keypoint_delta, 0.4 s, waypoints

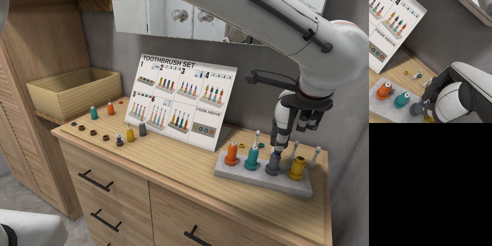R 261 315 459, 0 100 1, 41 -1 91, 3, tips 21 53 177, 35 76 178, 9 77 178, -14 60 82, -31 58 74. Camera 455, 1 49 87, 100 -2 0

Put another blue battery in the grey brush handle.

R500510500502501503498501495t501507498i499495498m500497499r500500500l500501500
